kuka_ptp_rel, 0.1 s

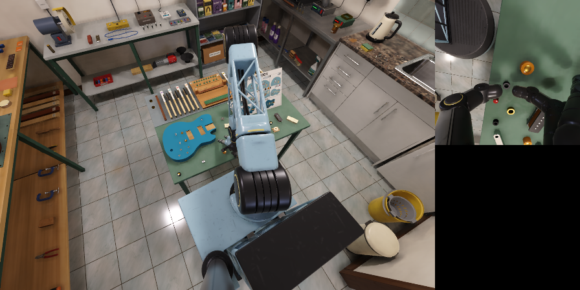R joints 23 70 -3 124 -16 -16 -15, 443 -188 21, 3 0 -100, 99 11 3, 17, tips 0 -22 157, 30 125 157, 0 19 160, -30 123 158. Torso joints 824. Camera -2 172 1118, 43 -23 -87, -47 -88 0

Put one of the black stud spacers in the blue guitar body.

PTP_REL {A1 0.01, A2 0.12, A3 0.01, A4 -0.13, A5 0.00, A6 0.01, A7 0.01}
GRIP(17.0)
